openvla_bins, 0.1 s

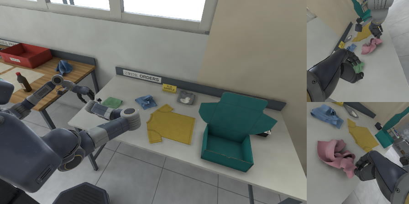R -251 156 1096, 1 74 67, 98 -16 15, 0, tips 15 42 122, 21 55 124, 4 54 125, -12 51 122, -27 53 109. L -468 -5 1133, 17 73 66, -98 19 4, 31, tips 15 -24 124, 21 -70 125, 4 -69 125, -13 -70 122, -28 -72 109. Base. Camera 923, 4 -75 -66

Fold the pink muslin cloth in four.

128 127 127 129 127 127 0 128 128 128 128 128 128 128 128 128 128 128 128 128 128 128 128 128 128 127 128 127 82 128 128 128 128 128 128 128 128 128 128 128 128 128 128 128 128 128 128
